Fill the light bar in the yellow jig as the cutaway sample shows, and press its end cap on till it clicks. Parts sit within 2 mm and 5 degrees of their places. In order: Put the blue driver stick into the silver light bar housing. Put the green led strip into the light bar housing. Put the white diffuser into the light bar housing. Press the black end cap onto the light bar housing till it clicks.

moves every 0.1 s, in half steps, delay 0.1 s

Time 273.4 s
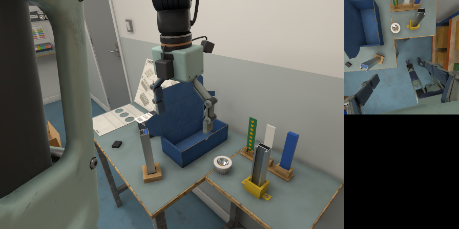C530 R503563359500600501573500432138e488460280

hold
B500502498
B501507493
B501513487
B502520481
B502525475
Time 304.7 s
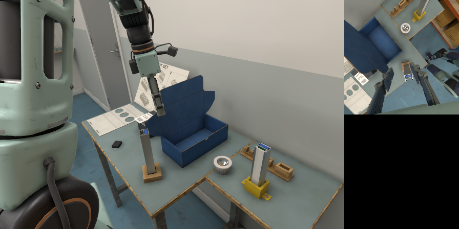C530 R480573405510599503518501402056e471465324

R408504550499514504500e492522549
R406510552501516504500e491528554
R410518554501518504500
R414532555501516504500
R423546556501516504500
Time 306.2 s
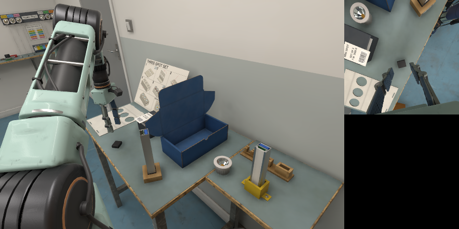C530 R424618446500600498474499403056e450512372

R497562506e502536514
R500538502
R502516502
hold
hold
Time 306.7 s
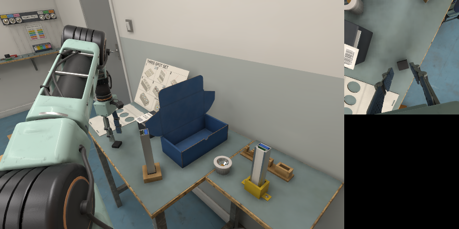C530 R423628447500600500474500403056e450518374

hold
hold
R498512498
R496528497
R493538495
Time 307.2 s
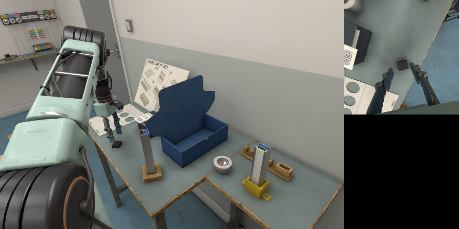C530 R423632447500600500474500403056e449520375

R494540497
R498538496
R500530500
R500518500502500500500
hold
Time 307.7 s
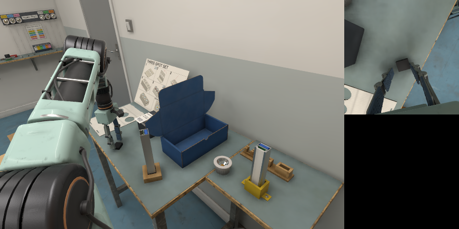C530 R422638446500600500474500403056e448524376

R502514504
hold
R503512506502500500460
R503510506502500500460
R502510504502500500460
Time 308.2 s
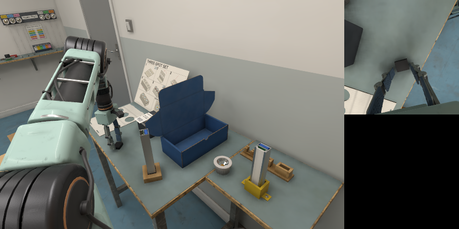C530 R422639446500600499474499403044e448525376

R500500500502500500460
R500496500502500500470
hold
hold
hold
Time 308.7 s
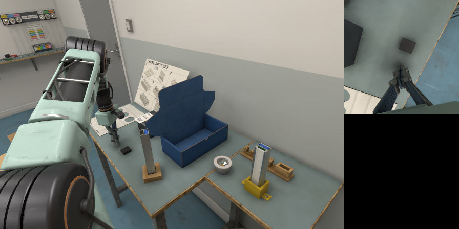C530 R422639446500600500474500403000e448524376

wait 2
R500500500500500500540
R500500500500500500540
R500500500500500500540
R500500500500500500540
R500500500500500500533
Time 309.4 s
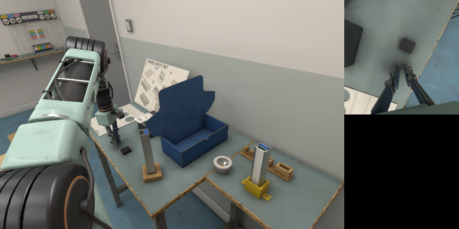C530 R422639446500600500474500403030e448524376

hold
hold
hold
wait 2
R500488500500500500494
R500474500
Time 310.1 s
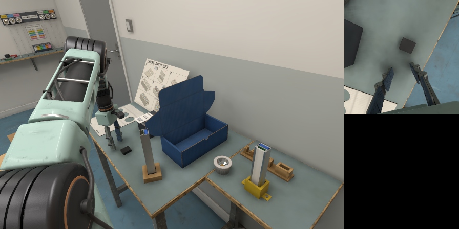C530 R422638446500600500474500403056e448524376

R506458497500496500500
R511454491500488500500
R513466488500478500500
R512484486498468500500
R514496486498464500500
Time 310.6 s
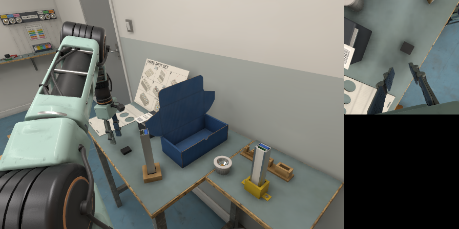C530 R425629444500600501487501401050e452515373

R516500484498464500500
R520500481498464500500
R518500484500464502500
R518500484500462502500e532488496
R520500481498464500500e532492496
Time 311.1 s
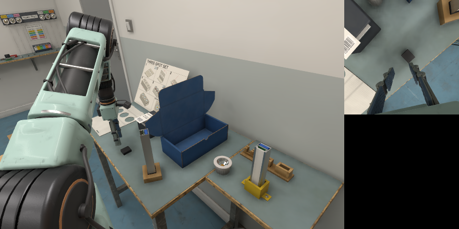C530 R430629440500600500522501402050e459511372

R520500481498464500500
R518500482500464500500
R516498484500468500500
R514500486498472500500
R511502491498478500500
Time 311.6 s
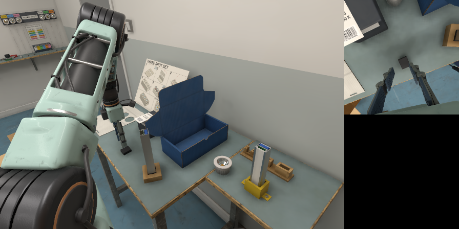C530 R434629435500600500553500415050e465509371

R505500495500488500500
R502500498500494500500
hold
R500500500
hold
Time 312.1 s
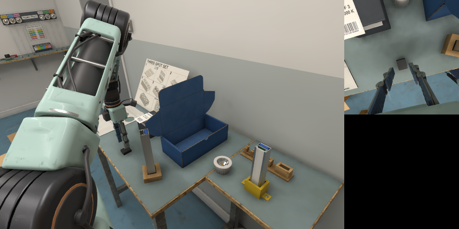C530 R436629434500600499560500420050e466509370

hold
R502512500
R504524498502500500500
R502532498
R502536498
R502532500
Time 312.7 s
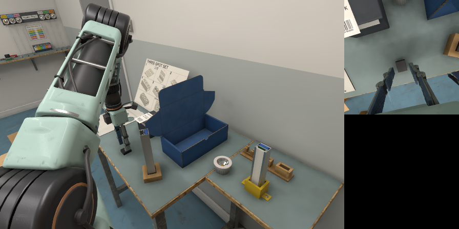C530 R436635434500600500560500420050e465512372

R502524500
R500514500
hold
hold
hold
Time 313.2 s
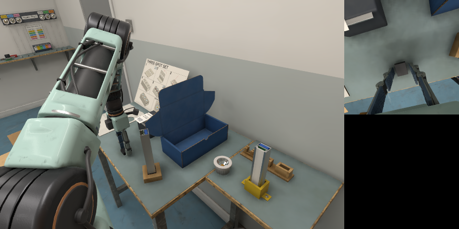C530 R436639434500600500560500420050e465514373

R500500500500500498460
R500500500500500498460
R500500500500500500460
R500500500500500500462
hold
hold
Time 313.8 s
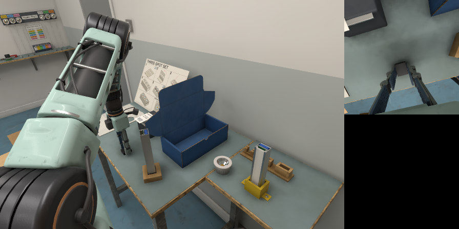C530 R436639434501600500560500420033e464514373

hold
hold
R500486500
R500470500
R500446500
R502426498500502500500e513456478
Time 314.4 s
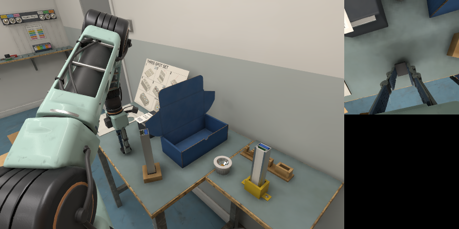C530 R436635433501600500560500420033e465509371

R505408491500510500500
R510400483498518500500
R513400476498522500500
R517400472498524500500
R516400470498526500500
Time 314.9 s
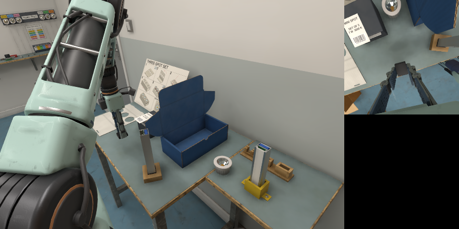C530 R439609429501600501548501412033e468491359

R515402472498526500500
R519402471498528500500
R526404468498528500500e509450440
R542414462498530500500
R557428458498532500500
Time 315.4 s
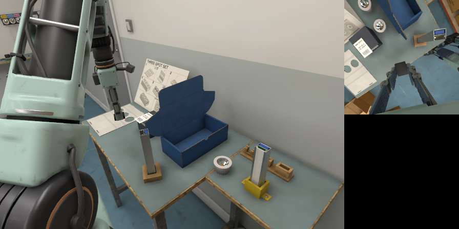C530 R445582420500600501524501403033e469475342

R575448454498532500500
R587470453498528500500
R593488456498528500500
R595496456498526498500
R595500454498526498500
